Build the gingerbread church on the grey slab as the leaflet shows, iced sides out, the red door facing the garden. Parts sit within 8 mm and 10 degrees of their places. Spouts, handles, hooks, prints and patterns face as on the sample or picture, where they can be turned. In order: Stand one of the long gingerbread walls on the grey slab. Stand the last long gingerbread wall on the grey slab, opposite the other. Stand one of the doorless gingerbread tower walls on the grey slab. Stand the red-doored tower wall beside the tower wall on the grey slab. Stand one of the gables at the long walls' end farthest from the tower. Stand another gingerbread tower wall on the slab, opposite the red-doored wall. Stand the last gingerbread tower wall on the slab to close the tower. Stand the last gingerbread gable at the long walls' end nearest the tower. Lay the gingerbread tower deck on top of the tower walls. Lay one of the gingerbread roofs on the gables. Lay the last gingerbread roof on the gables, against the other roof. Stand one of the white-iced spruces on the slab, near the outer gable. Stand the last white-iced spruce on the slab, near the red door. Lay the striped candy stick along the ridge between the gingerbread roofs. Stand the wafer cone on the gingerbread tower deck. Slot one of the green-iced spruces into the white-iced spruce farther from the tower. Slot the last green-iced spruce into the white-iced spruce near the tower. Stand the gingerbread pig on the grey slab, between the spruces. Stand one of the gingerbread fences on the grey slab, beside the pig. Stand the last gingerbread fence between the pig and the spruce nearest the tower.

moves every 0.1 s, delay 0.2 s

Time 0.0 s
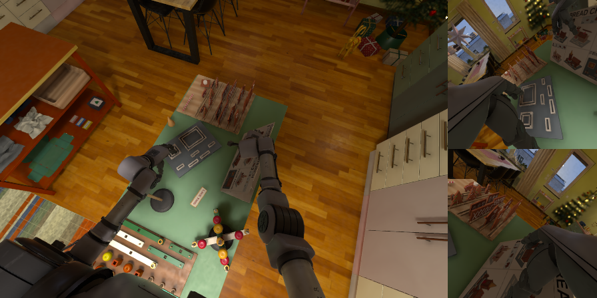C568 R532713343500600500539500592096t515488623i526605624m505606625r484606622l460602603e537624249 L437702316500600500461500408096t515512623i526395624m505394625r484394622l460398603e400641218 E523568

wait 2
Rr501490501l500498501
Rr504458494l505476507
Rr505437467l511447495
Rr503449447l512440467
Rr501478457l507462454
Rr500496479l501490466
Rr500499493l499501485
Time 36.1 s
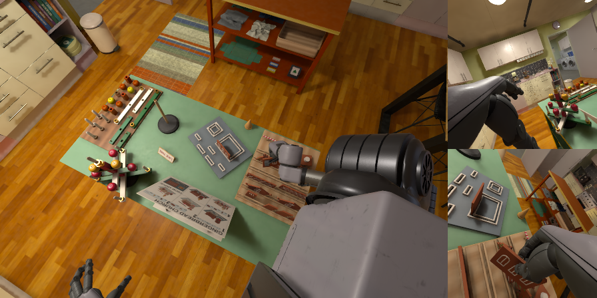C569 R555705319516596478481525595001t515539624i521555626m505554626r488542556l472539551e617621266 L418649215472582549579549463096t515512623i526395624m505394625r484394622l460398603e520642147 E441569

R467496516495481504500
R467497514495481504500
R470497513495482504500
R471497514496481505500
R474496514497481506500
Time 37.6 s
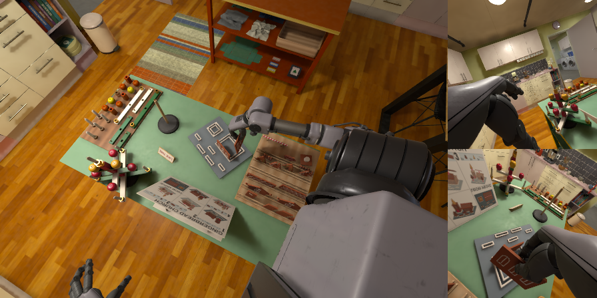C569 R515697342517597482406521525001t515539624i521555626m505554626r488542556l472539551e598626306 L418649215472582549579549463096t515512623i526395624m505394625r484394622l460398603e520642147 E441569

R498502512501481506500
R501506511500480506500
R503511510500481505500
R504516509501481506500
R504520508501481506500
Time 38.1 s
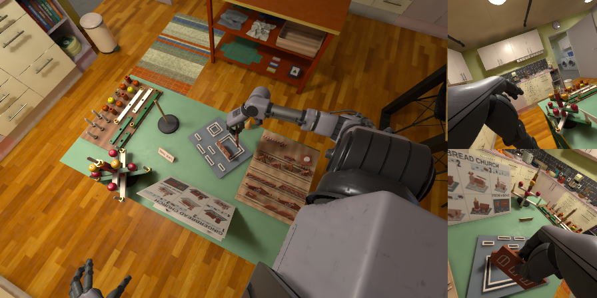C569 R513697349512599489401511490001t515539624i521555626m505554626r488542556l472539551e594623314 L418649215472582549579549463096t515512623i526395624m505394625r484394622l460398603e520642147 E441569

R504524508502481507500
R504526508502481507500
R504529505503481506500
R502530503503482506500
R500528500503485505500
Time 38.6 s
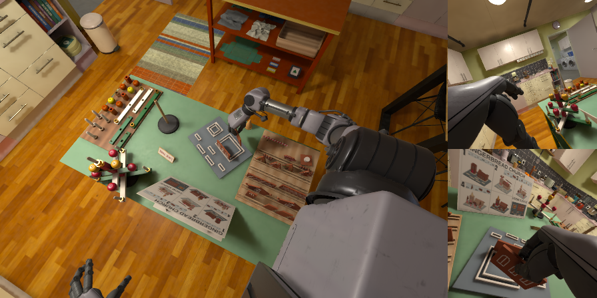C569 R515708354504600493409501458001t515539624i521555626m505554626r488542556l472539551e584628315 L418649215472582549579549463096t515512623i526395624m505394625r484394622l460398603e520642148 E441569

R499525498502488504500
R499518498501493502500
R499512498500497501500
R500506500
hold
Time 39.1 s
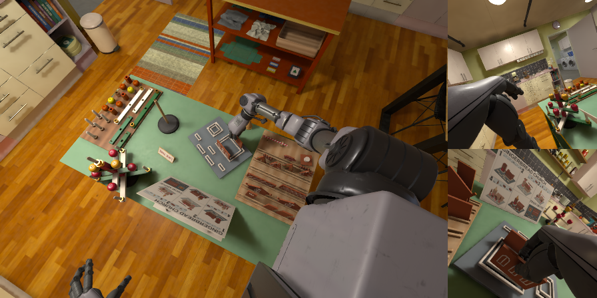C569 R515722354496600497422495437001t515539624i521555626m505554626r488542556l472539551e570634315 L418649215472582549579549463096t515512623i526395624m505394625r484394622l460398603e520642148 E441569

hold
hold
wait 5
R501500499500498501500
R502501499500497501500
R503501499499497502500
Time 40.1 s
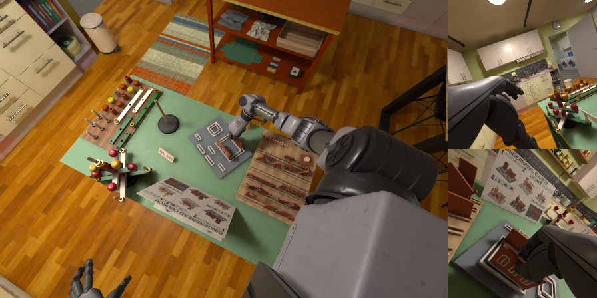C569 R515723354496600497423495437001t515539624i521555626m505554626r488542556l472539551e568634315 L418649215472582549579549463096t515512623i526395624m505394625r484394622l460398603e520642147 E441569

R502502499499497502500
R502503499
R500504499t502516494i499490496r500501500l500501499
R500505500
R500506501
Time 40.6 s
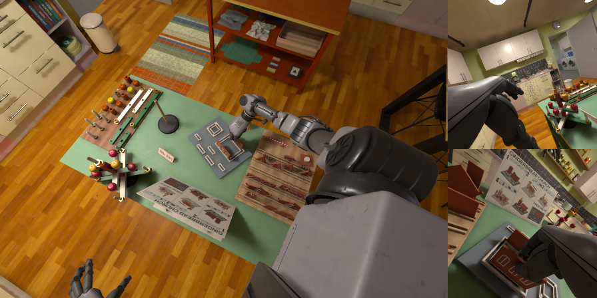C569 R516724353494600496426493433001t515539624i521555626m505554626r488542556l472539551e567634315 L418649215472582549579549463096t515512623i526395624m505394625r484394622l460398603e520642147 E441569

R500506500
R500506500
R500505500
R499504500
hold
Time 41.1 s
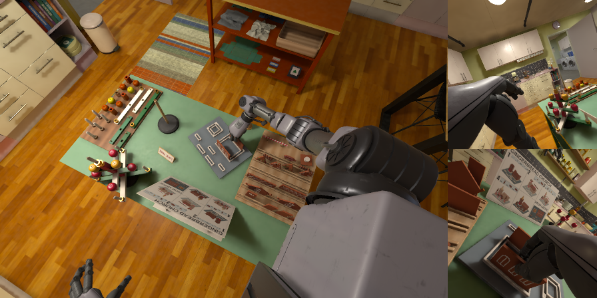C569 R516727353494600496426493433001t515539624i521555625m505554626r488543556l472540550e564634315 L418649215472582549579549463096t515512623i526395624m505394625r484394622l460398603e520642147 E441569

hold
R501501500
hold
hold
hold
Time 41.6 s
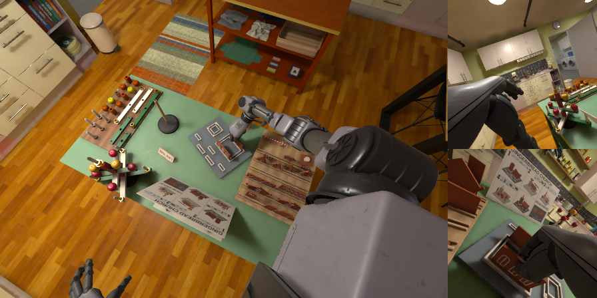C569 R516728353494600496426493433001t515539624i521555625m505554626r488543556l472540550e562634316 L418649215472582549579549463096t515512623i526395624m505394625r484394622l460398603e520642147 E441569

Rt501508497i500495498m500496498
Rt501500500i500499500m500499500
Rt500499500i500501500m500501500
hold
Rt499500500i500501500m500501500
Rt500499500i500501500m500502500
Rt500496500i501505500m500506500
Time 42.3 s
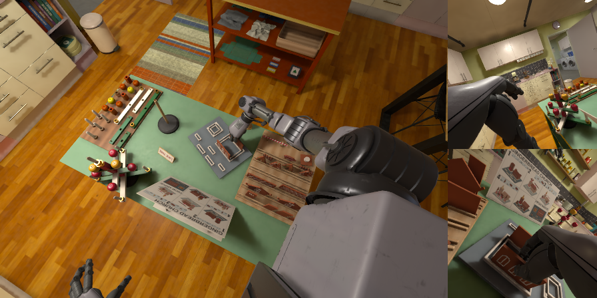C569 R516728353494600496426493433005t515536624i521557626m505555626r488543556l472540550e562634316 L418649215472582549579549463096t515512623i526395624m505394625r484394622l460398603e520642147 E441569

Rt500495500r500498504l500499504
Rt500497500r500497506l500499505
Ri500501500r500497507l500499505
Rt500501500r500499506l500499504
Rl500499504
Rl500499503
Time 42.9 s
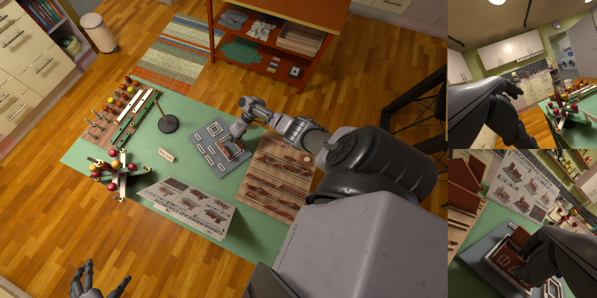C569 R516728353494600496426493433015t515532624i522562626m505561626r489540562l473539555e562634316 L418649215472582549579549463096t515512623i526395624m505394625r484394622l460398603e520642147 E441569

Rr500500501l500499502
R500498500
R500494500
R500489500
R500483500
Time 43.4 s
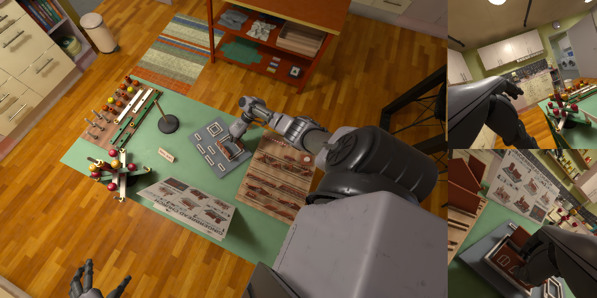C569 R516728353494600496426493433014t515533624i522561626m505561626r489540566l473538559e563634316 L418649215472582549579549463096t515512623i526395624m505394625r484394622l460398603e520642147 E441569

R501480498
R503478495500500499500
R505480485500500498500
R509482472499500497500
R513484460499499497500t500497500i500502500m500502500
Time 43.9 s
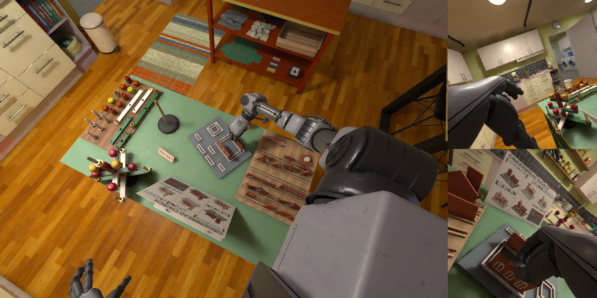C569 R517719352495600496426494433014t515533624i522561626m505561626r489540566l473538559e573633315 L418649215472582549579549463096t515512623i526395624m505394625r484394622l460398603e520642147 E441569

R515482453499498497500t500496500i500503500m500503500
R516481449499496497500i500503500
R515483447498493496500
R512486447498491496500
R509488445497490496500
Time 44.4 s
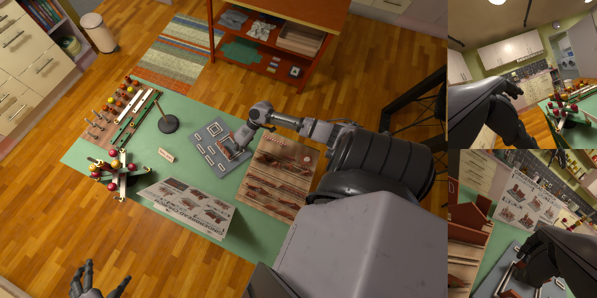C569 R523710332501600496428498431020t515530624i522564626m505564626r489540566l473538559e595627308 L418649215472582549579549463096t515512623i526395624m505394625r484394622l460398603e520642147 E441569

R509490444497489496500
R507493445497488495500
R506495445497488495500
R504496445496488495500
R504498453497489496500
